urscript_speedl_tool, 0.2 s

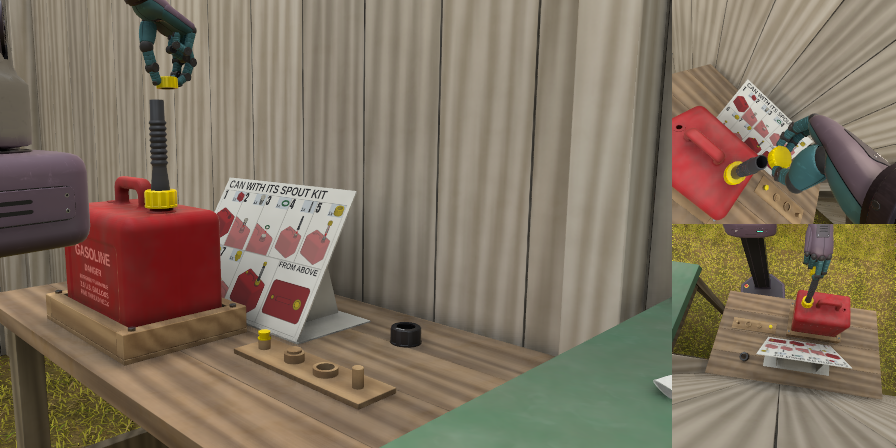R -294 -78 1120, -1 100 0, 60 0 80, 27, tips 13 26 124, 24 67 125, 5 67 125, -10 43 56, -22 42 51. Base. Camera 390, 0 16 99, 100 0 0

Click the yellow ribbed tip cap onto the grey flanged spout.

speedl(in_tool([0.044, -0.024, 0.044, 0.01, 0.06, 0.00]), a=5)
rq_move(224)
set_thumb([0.000, 0.000, 0.000])
set_index([0.000, 0.000, 0.000])
set_middle([0.000, 0.000, 0.000])
set_ring([0.000, 0.000, 0.000])
set_little([0.000, 0.000, 0.000])
set_base([0.000, 0.000, 0.00])
